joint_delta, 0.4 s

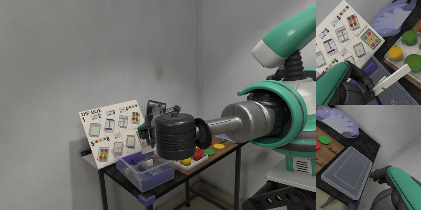R joints -31 57 64 140 74 -85 18, 353 -385 999, 1 0 -100, 100 1 1, 96, tips 15 -12 123, 21 106 124, 4 106 125, -13 107 122, -28 104 102. L joints 104 81 -98 118 74 -53 28, 503 286 932, 0 0 -100, -96 27 0, 0, tips 15 -41 124, 23 -55 125, 7 -54 125, -10 -42 56, -22 -42 51. Torso joints 224. Base. Camera -221 845 1341, 74 -62 -24, -65 -76 -5

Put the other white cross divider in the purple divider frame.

Rt500500500i500500500m500500500r500500500l500500500 L489558516477498486504501t503480492i499509497m499510495r500501501l500500500 B500500500
